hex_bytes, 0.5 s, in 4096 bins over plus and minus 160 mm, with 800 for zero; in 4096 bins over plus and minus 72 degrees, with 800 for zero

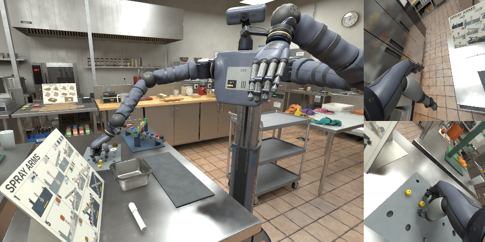R -418 461 933, 0 100 0, -90 0 -43, 15, tips 15 26 125, 15 68 126, 6 43 74, -10 40 66, -21 39 60. L 206 64 517, 0 100 0, 60 0 80, 96, tips 15 12 123, 21 -106 124, 4 -106 125, -13 -107 122, -28 -104 102. Base. Camera 1392, 0 26 97, 100 -1 0

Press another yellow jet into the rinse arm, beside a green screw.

8038037F6800800800FF580387A80180F764801800800800800800800800800800800800800800800800000800800800800800800800800800800800800800800800800800800
